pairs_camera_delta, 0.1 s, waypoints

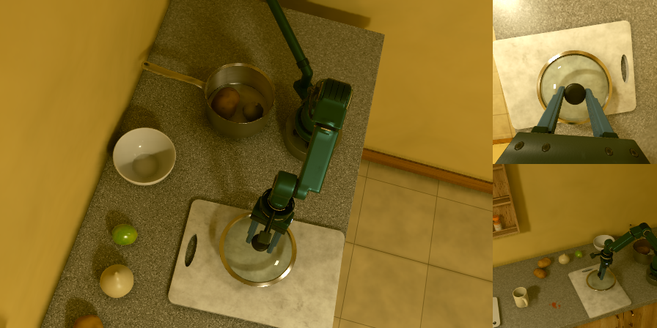R 31 177 1398, -19 59 79, -90 -43 10, 40. Camera 1422, 10 -43 -90

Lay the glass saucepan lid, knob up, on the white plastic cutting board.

position x=+4 y=+24 z=+6 rotation rx=+0.0 ry=-0.7 rz=-2.0 grip=-10
